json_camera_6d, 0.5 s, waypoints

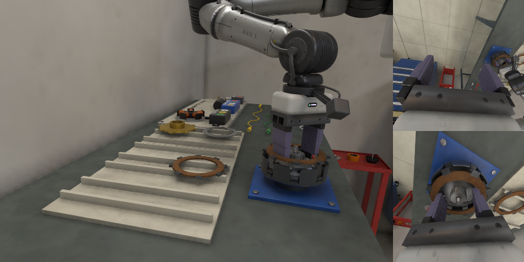R 187 31 525, -2 96 27, -94 7 -34, 55. L 462 -156 251, -2 96 27, -96 -10 27, 94. Base. Camera 249, 2 -96 -27
{"right": {"position": [0.187, 0.031, 0.525], "rotation": [0.343, 0.260, -0.902, -0.939, 0.074, -0.336], "gripper": 0.055}, "left": {"position": [0.462, -0.156, 0.251], "rotation": [-0.287, 0.252, -0.924, -0.958, -0.097, 0.271], "gripper": 0.094}, "base": [0.000, 0.000, 0.000]}

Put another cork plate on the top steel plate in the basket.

{"right": {"position": [0.187, 0.045, 0.529], "rotation": [0.343, 0.259, -0.903, -0.939, 0.072, -0.336], "gripper": 0.047}, "left": {"position": [0.461, -0.156, 0.252], "rotation": [-0.287, 0.252, -0.924, -0.958, -0.097, 0.271], "gripper": 0.094}, "base": [0.000, 0.000, 0.000]}
